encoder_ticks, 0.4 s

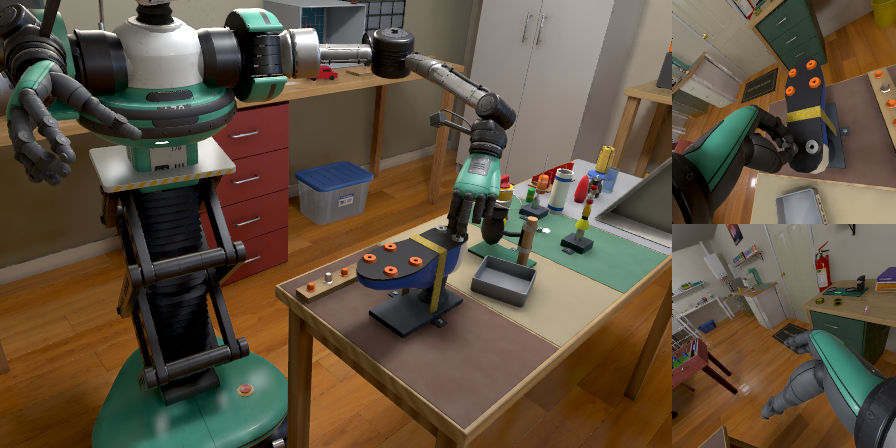R joints 62 64 -35 133 -140 79 -60, 526 -187 409, 63 56 -54, 70 -72 6, 96, tips 15 -12 123, 21 106 124, 4 106 125, -13 107 122, -28 104 102. L joints 109 73 -112 79 128 -59 -60, 526 403 169, 0 0 -100, -60 80 0, 5, tips 16 -37 123, 24 -57 125, 6 -58 124, -10 -40 63, -21 -39 57. Torso joints 262. Base. Camera 1136 -254 614, -75 47 -46, 51 86 5
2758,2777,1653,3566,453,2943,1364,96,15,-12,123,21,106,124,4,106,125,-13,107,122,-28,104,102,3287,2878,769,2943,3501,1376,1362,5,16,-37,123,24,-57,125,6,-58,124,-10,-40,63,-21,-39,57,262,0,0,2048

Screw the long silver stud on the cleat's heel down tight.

2758,2779,1655,3567,455,2942,1364,96,15,-12,123,21,106,124,4,106,125,-13,107,122,-28,104,102,3221,2763,822,2755,3594,1162,1053,0,16,-58,115,21,-45,121,6,-48,120,-10,-41,58,-21,-40,54,262,0,0,2048
